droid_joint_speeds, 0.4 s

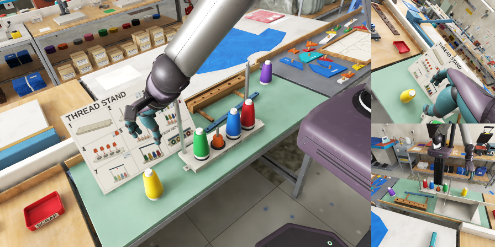R joints -69 38 -12 102 -55 15 84, 378 446 262, 0 -1 -100, 88 47 0, 58, tips 15 10 125, 24 83 126, 7 83 126, -10 40 66, -21 39 59. Torso joints 845. Base. Camera -110 528 690, 71 -29 -64, -46 -88 -11

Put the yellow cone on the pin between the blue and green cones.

[-0.42, 0.66, -0.57, -0.19, 0.03, -0.50, 0.42, 0.40, 0.000, 0.000, 0.000, 0.000, 0.000, 0.000, 0.000, 0.000, 0.000, 0.000, 0.000, 0.000, 0.000, 0.000, 0.000, 0.000, 0.000, 0.000, 0.000]
